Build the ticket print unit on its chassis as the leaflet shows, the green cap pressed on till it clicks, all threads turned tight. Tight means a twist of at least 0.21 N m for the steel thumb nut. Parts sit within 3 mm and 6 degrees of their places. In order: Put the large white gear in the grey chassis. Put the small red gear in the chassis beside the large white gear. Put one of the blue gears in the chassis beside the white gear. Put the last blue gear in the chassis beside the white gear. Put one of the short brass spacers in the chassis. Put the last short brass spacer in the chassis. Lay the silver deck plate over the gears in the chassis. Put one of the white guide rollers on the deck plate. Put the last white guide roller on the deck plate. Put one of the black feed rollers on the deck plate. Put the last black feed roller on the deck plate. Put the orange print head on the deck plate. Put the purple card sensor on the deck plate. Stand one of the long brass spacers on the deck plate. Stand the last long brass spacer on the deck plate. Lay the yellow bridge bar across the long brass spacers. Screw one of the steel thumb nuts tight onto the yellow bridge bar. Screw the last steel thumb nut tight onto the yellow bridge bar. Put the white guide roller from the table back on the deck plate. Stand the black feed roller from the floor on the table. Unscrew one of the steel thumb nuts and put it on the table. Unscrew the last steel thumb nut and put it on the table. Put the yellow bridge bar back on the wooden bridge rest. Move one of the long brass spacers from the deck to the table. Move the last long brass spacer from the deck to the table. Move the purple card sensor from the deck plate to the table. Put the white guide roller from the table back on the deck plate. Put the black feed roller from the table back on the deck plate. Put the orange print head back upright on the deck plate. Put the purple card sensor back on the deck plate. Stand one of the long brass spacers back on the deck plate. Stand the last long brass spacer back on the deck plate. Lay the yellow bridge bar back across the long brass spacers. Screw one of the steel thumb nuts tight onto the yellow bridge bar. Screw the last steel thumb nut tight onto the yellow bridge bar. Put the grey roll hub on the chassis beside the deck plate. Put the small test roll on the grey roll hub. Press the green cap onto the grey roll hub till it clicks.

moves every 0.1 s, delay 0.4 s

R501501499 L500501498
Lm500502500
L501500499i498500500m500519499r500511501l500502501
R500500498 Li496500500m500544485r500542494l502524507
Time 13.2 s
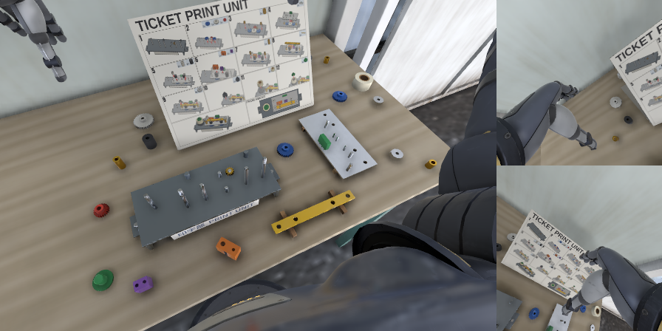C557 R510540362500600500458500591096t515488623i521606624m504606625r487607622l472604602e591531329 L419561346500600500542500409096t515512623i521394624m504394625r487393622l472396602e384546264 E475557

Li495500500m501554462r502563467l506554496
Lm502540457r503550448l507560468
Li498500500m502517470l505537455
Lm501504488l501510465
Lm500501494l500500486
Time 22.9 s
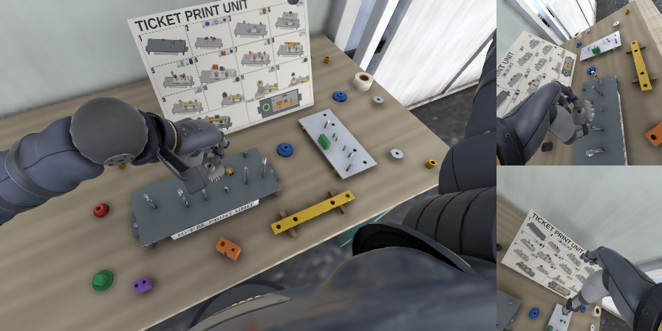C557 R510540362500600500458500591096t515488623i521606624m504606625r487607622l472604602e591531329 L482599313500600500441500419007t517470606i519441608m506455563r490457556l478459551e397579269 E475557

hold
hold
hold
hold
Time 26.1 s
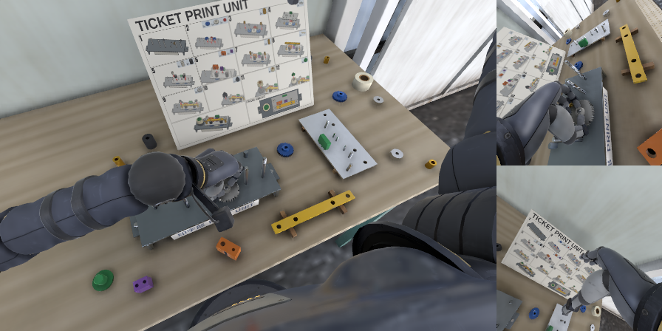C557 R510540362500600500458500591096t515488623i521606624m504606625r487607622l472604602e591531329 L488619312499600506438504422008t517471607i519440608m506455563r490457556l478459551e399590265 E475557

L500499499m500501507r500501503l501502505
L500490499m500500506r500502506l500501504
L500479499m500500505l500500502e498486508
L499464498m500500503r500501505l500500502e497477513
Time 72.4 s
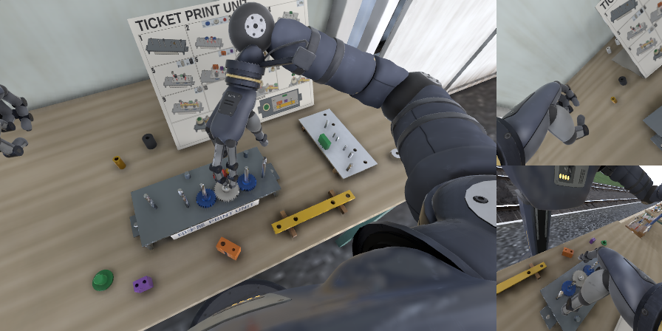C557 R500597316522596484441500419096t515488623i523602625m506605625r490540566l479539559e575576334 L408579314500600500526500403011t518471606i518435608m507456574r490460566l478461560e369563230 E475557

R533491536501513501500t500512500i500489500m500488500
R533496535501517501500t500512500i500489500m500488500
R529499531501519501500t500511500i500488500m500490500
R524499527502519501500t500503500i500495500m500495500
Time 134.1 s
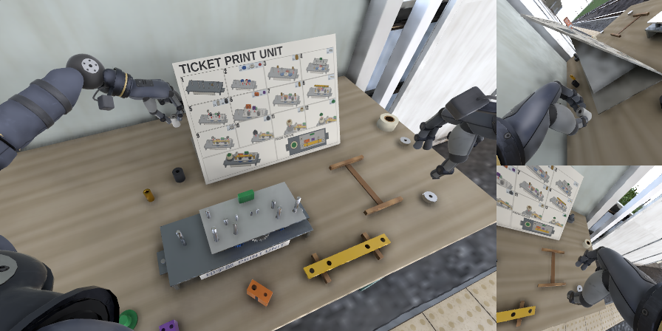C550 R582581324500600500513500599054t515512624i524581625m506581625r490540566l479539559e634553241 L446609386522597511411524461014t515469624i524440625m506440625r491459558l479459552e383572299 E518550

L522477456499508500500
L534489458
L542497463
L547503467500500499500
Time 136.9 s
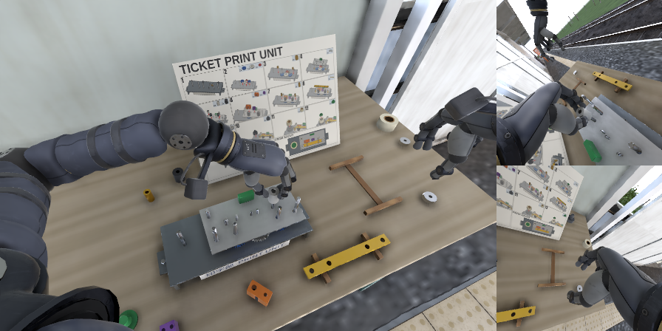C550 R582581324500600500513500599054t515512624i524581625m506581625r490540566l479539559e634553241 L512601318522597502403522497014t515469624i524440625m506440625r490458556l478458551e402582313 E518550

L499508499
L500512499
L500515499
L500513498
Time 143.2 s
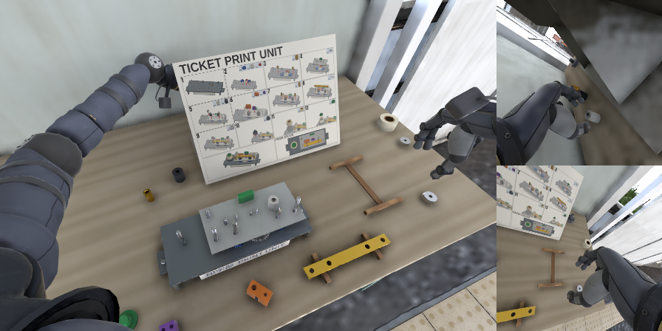C550 R582581324500600500513500599054t515512624i524581625m506581625r490540566l479539559e634553241 L472618409519594528404524483041t515481624i524425625m506425626r490460566l479461559e411580319 E518550

Lt500496500i500505500m500506500
L500500498t500496500i500506500m500506500
Lt500496500i500505500m500506500
Lt499500500i500506500m500501499
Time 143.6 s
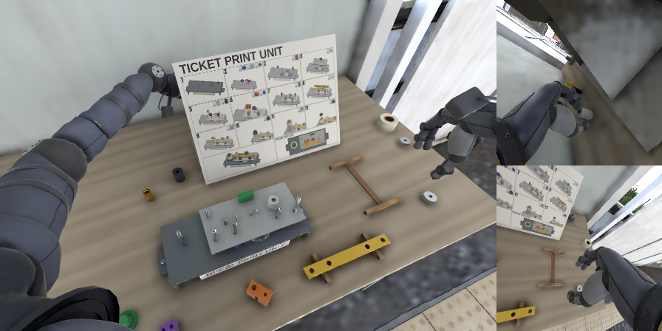C550 R582581324500600500513500599054t515512624i524581625m506581625r490540566l479539559e634553241 L472625409519594528404524483027t515475624i524432626m506434626r490460566l479461559e412583319 E518550

Lt500501500i500506500
Li500506500
Lt500493498i499501499m500504499
Lt501485496i499503498m500507498r500500497l500499498
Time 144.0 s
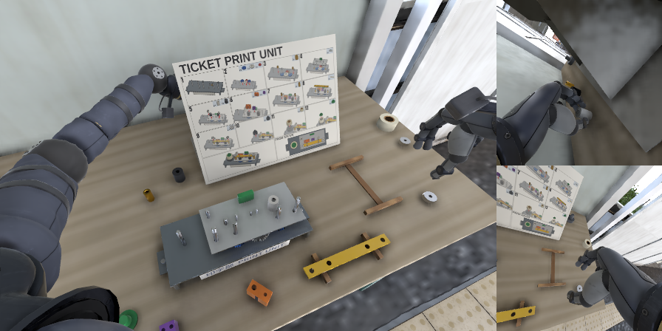C550 R582581324500600500513500599054t515512624i524581625m506581625r490540566l479539559e634553241 L472625409519594528404524483018t515472625i524438626m506439626r490460566l479461559e412583319 E518550

Lt502484496i499504498l501500497
L499499498t501486497i499505498r500500497l501500497
L498493497t501488497m500507497r500500497l501499498
L495488495i498506498r500500497l501500498
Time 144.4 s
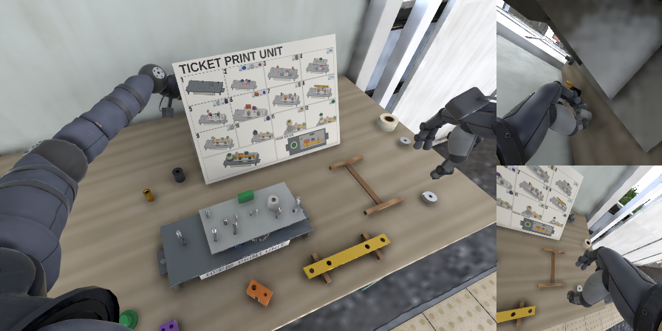C550 R582581324500600500513500599054t515512624i524581625m506581625r490540566l479539559e634553241 L472625409519594528404524483016t515472624i524442626m506440625r490460566l479461559e412583319 E518550

L487490490r500500497l500500498
L478495484
L472498480t500488497i499506498r500500497l500500498
L469499478
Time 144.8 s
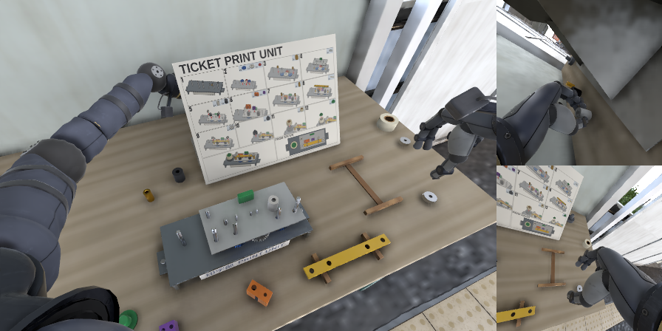C550 R582581324500600500513500599054t515512624i524581625m506581625r490540566l479539559e634553241 L472623408519594528404524483015t516470624i524441625m506440625r490460562l479460556e411583318 E518550

L470497476500502500500r500499498l500499498e477494485
L471494473500505500500
L470489469500509500500t500487497r499499499l500499499
L470486464500514500500r499499499l500499499
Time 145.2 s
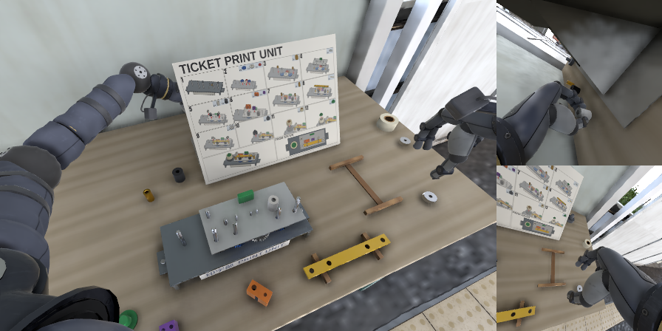C550 R582581324500600500513500599054t515512624i524581625m506581625r490540566l479539559e634553241 L462621402519594529404524483015t516470624i523441626m506440625r490460559l479460553e403582313 E518550

L473483463499517500500t500485495i499507497m499507497
L478481463499519500500t500483495i499508497m499508497r500499499l500499499
L485481461499520500500t500483494r500498499
L491482459500521499500m500509496
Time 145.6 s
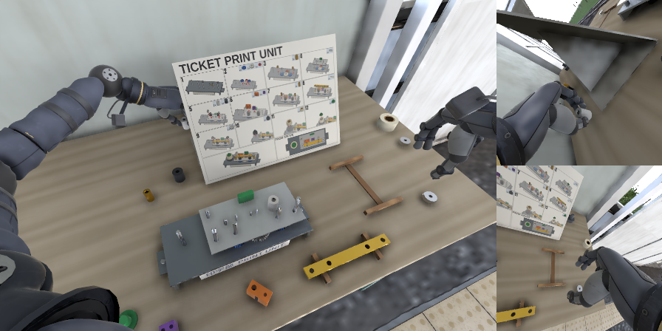C550 R582581324500600500513500599054t515512624i524581625m506581625r490540566l479539559e634553241 L450617390521594527403524493015t516470625i523441625m506440625r490459557l478459552e390578304 E518550

L498484458500520499500
L504485457499520500500e496491498
L511487458499520500500e499494501
L516488459500520500500
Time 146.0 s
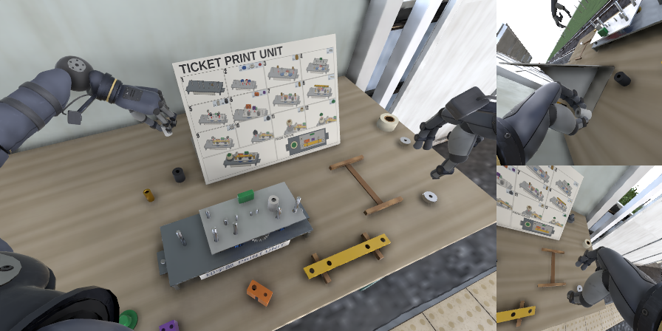C550 R582581324500600500513500599054t515512624i524581625m506581625r490540566l479539559e634553241 L442610376527594521404524516014t516470624i524442625m506440625r490458556l478458551e382573297 E518550

L521491460500520500500
L524492462499520500500
L526493464499520500500
L527494464500520500500
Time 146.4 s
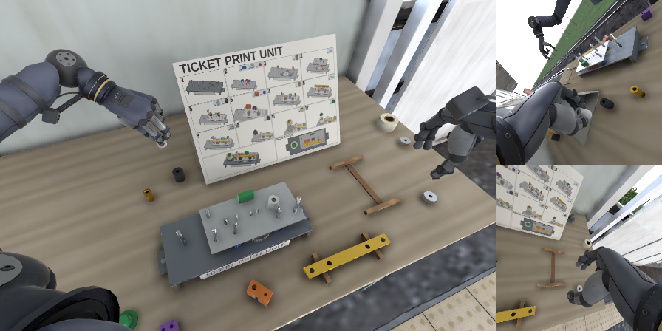C550 R582581324500600500513500599054t515512624i524581625m506581625r490540566l479539559e634553241 L444603359532594512413524543014t515470624i524442625m506440625r490457556l478458551e378567293 E518550

L528494464500520499500t500486496i498506498m500508497
L529494463499519499500t500489497i499505498m500506497
L531494460499518500500
L532495458500515500500
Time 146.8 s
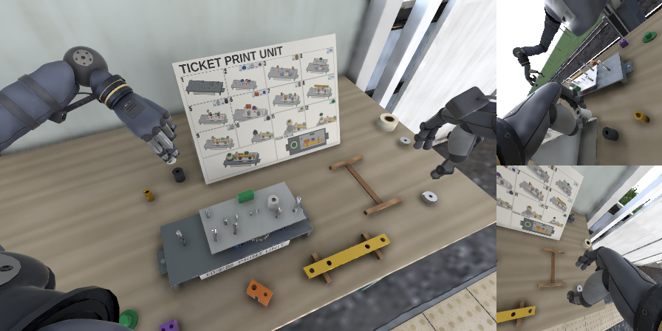C550 R582581324500600500513500599054t515512624i524581625m506581625r490540566l479539559e634553241 L456599341534594501432524569014t515470624i524442625m506440625r490457556l478458551e379568294 E518550

L530499461500509500500t500487497m500507498e516511514
L525505466500505500500t500485496i499506498m499508497
L515512479t500483495i498507498
L506517490m499509496
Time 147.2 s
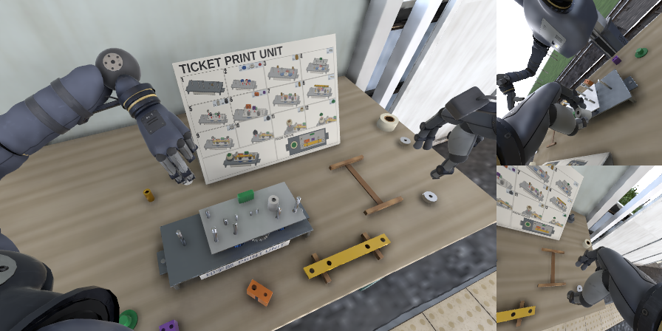C550 R582581324500600500513500599054t515512624i524581625m506581625r490540566l479539559e634553241 L469596324533594492453524585015t515470624i524442625m506440625r490457556l478458551e385574300 E518550

L501512497t500486496i498506499m500508497
Lt500488496i499505498m500507497
L499501499t500488497
hold
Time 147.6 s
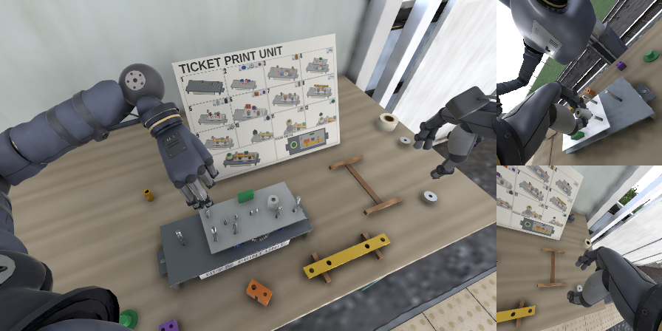C550 R582581324500600500513500599054t515512624i524581625m506581625r490540566l479539559e633553242 L478599313532594490459523588014t515470624i524442625m506440625r490457556l478458551e389577303 E518550

Li499505499
hold
hold
L499501499
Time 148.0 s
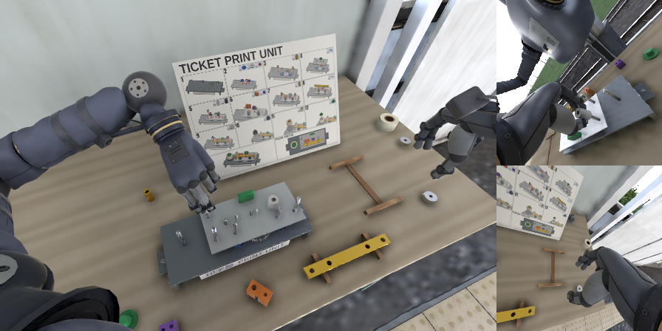C550 R582581324500600500513500599054t515512624i524581625m506581625r490540566l479539559e634553241 L478601312532594489459524588015t515471624i524442625m506441625r490457556l478458551e388578303 E518550

hold
hold
L500501498502500501500
L501502498504500503500
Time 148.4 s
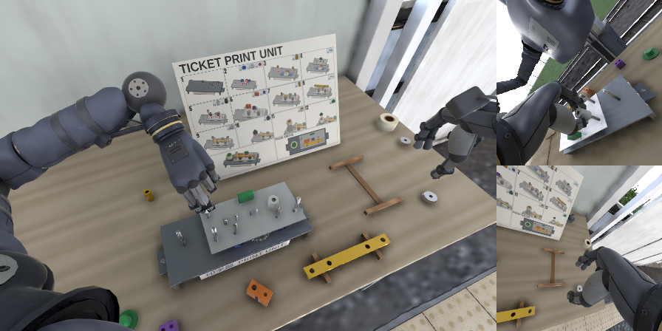C550 R582581324500600500513500599054t515512624i524581625m506581625r490540566l479539559e634553241 L478601312532594489459524588015t515471625i524442626m506441625r490457556l478458551e388578302 E518550

L501502497506499504500
L500502497506499504500
L500504498504500503500
L500507498
L499508498
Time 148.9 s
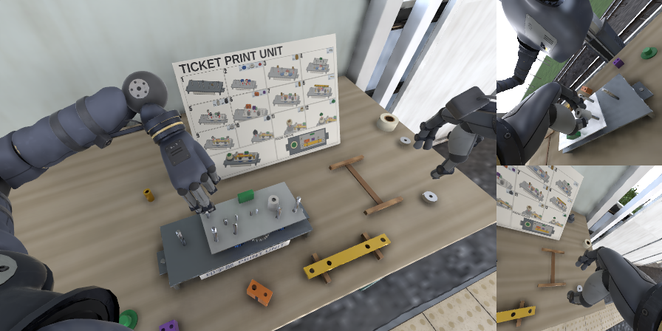C550 R582581324500600500513500599054t515512624i524581625m506581625r490540566l479539559e634553241 L478602312529595493458519589015t515471625i524442626m506441625r490457556l478458551e389578303 E518550

L499508499
L499511499
L500515499501500500500
L500515499
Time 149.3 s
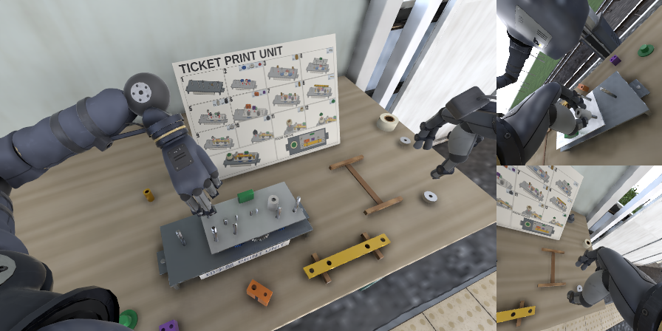C550 R582581324500600500513500599054t515512624i524581625m506581625r490540566l479539559e634553241 L478603312526597498458514590015t515471625i524442626m506441625r490457556l478458551e389578303 E518550

L500511499
L499506499
hold
hold
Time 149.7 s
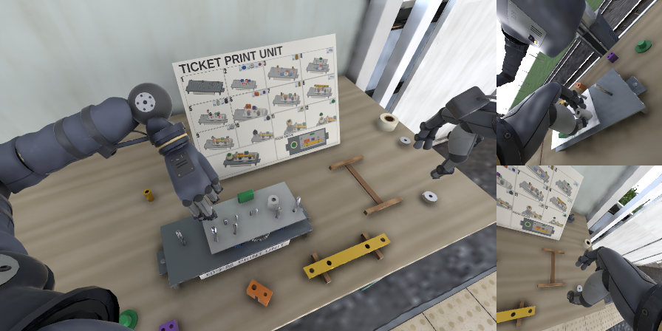C550 R582581324500600500513500599054t515512624i524581625m506581625r490540566l479539559e634553241 L478609312526597498458513590015t515471625i524442626m506441625r490457556l478458551e389579302 E518550

Lt499490498i500504499m500505498
L500500499t500497499i500501499m500502499
Lt500501500i500499500m500499500
Lt500502500i499498500m500498500
Lt500503500i499497500m500497500
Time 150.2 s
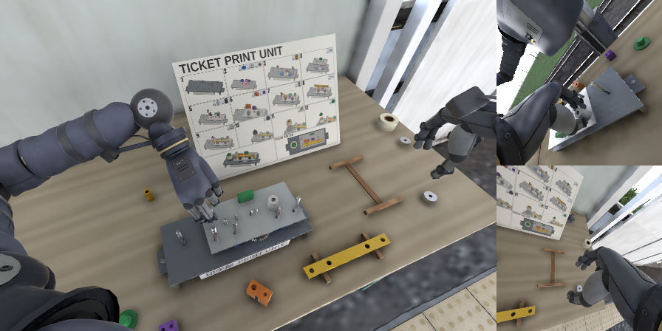C550 R582581324500600500513500599054t515512624i524581625m506581625r490540566l479539559e634553242 L478610312526597498458513590015t515471625i524442626m506441625r490457556l478458551e388580302 E518550

Lt500504500i500496500m500496500
Li500492500m500494500r500502504l500502504
Lt500501500r500501503l500501503
Lt500499500i500496500r500502506l501502506
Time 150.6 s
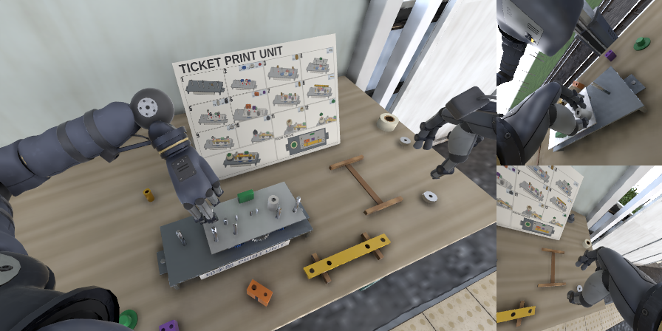C550 R582581324500600500513500599054t515512624i524581625m506581625r490540566l479539559e634553241 L478610312526597498458513590017t515472625i524441626m506439625r490457556l478458551e388580302 E518550

L499499499t500501500i500497500m501497500r500500504l501500503
L499490499t500509500i500490500m501490500r500500504l500500503
L498481501r500500502l500500502
L489476512r500500502
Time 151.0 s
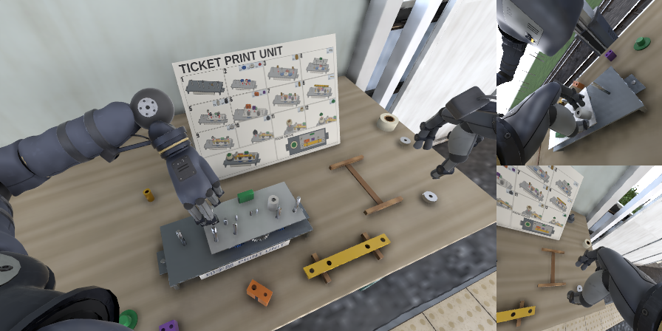C550 R582581324500600500513500599054t515512624i524581625m506581625r490540566l479539559e634553241 L478610312526597498458513590028t515476625i523433626m506433625r490458559l478459553e388580302 E518550

L479478526r500500502
L471487536500498499500l501500501
L466498541501496498500r500501501e495491498
L464504543502491495500r500501501l500501501
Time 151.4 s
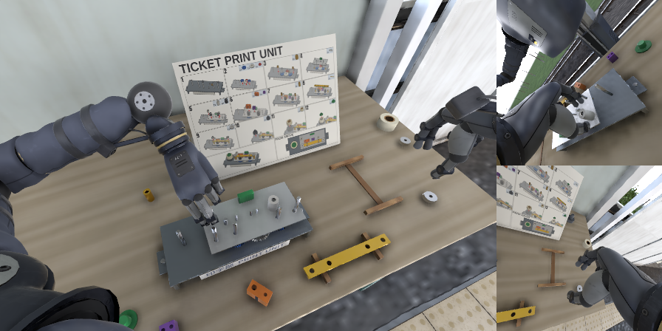C550 R582581324500600500513500599054t515512624i524581625m506581625r490540566l479539559e634553241 L478607312526597498458513590039t515480625i523426626m506426625r490459563l478460557e389579302 E518550

L465505542503488493500l500501501
L467506542504486492500
L469507544505484491500
L473507547506483491500
